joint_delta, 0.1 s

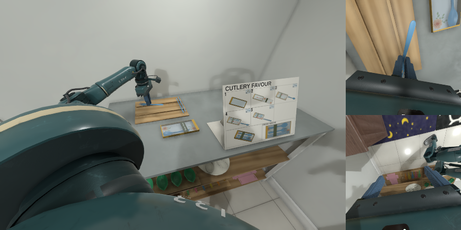R joints 13 135 -42 115 -41 53 104, 286 -481 166, 8 16 -98, -87 49 1, 107. L joints 13 75 1 83 -101 99 -64, 393 567 100, 7 -9 -99, -85 -53 -2, 8. Torso joints 327. Base. Head 45 40. Camera 89 60 485, 54 54 -64, 71 -71 0

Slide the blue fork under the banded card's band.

L337485655626505505669492 B500500500
